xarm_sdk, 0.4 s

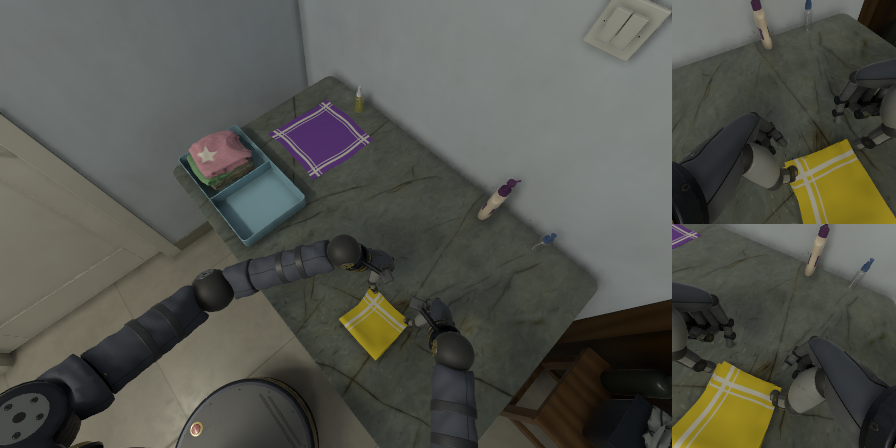R 697 -40 72, -25 35 -90, 97 7 -25, 20, tips 15 22 124, 15 71 126, 7 43 74, -10 40 66, -21 39 59. L 690 71 73, -20 -38 -90, -97 -7 24, 20, tips 15 -23 124, 15 -71 125, 7 -43 74, -10 -40 66, -22 -39 60. Base. Camera 469 -21 876, 27 35 -90, 76 -65 -2
right.set_servo_cartesian([696.8, -40.2, 72.3, -164.8, -20.8, 88.4])
right.set_gripper_position(177)
right.move_thumb(14.9, 22.1, 124.1)
right.move_index(15.3, 71.2, 125.7)
right.move_middle(6.5, 43.0, 74.4)
right.move_ring(-10.0, 39.9, 66.1)
right.move_little(-21.1, 39.3, 59.5)
left.set_servo_cartesian([689.6, 71.3, 72.8, 165.1, -20.8, -80.6])
left.set_gripper_position(174)
left.move_thumb(14.7, -22.5, 124.4)
left.move_index(15.0, -71.0, 125.0)
left.move_middle(6.6, -43.4, 73.9)
left.move_ring(-9.9, -40.2, 65.7)
left.move_little(-21.5, -39.1, 59.5)
base.move(0.0, 0.0, 0.0)

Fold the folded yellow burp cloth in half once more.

right.set_servo_cartesian([693.9, -45.0, 86.7, -170.9, -20.4, 90.6])
right.set_gripper_position(178)
right.move_thumb(14.8, 21.5, 124.4)
right.move_index(14.6, 71.9, 125.6)
right.move_middle(6.5, 43.1, 74.6)
right.move_ring(-10.0, 39.8, 66.0)
right.move_little(-21.6, 39.4, 58.9)
left.set_servo_cartesian([686.7, 76.5, 86.6, 171.6, -20.4, -83.0])
left.set_gripper_position(176)
left.move_thumb(14.6, -22.6, 124.4)
left.move_index(14.9, -71.1, 124.9)
left.move_middle(6.6, -43.4, 73.2)
left.move_ring(-9.9, -40.2, 65.3)
left.move_little(-21.2, -39.5, 59.2)
base.move(0.2, 0.0, 0.0)
